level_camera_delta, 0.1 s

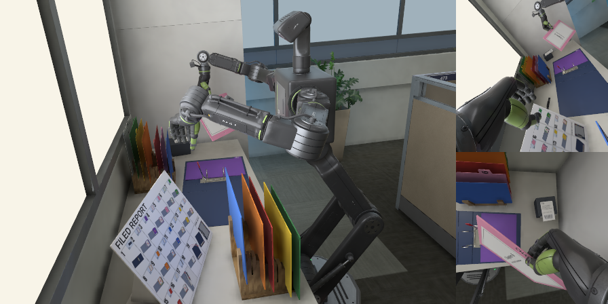R -125 444 1813, 51 76 -41, -69 64 34, 0, tips 16 41 124, 20 53 124, 5 52 124, -12 52 120, -27 52 109. L -145 383 1028, -10 97 23, 38 25 -89, 29, tips 15 -25 124, 21 -69 125, 4 -69 125, -12 -70 122, -27 -72 109. Base. Camera 775, -3 38 92, 100 7 0

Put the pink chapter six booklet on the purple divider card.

R501499499t505536479i500479489m500492496r500499500l500500500 L501500499500500500499t500500500i500501500m500500500r500499500l500500500 B515470506
